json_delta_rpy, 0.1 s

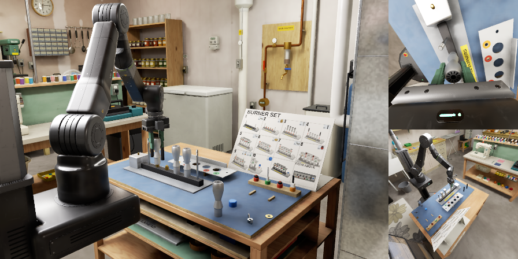R 518 210 142, -1 -1 -100, 97 -23 -1, 34. Base. Camera -365 -853 524, 71 67 -22, 68 -73 -2

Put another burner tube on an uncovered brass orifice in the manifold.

{"arm": {"position": {"x": 0.4, "y": 0.1, "z": -0.6}, "grip": 0.28}}
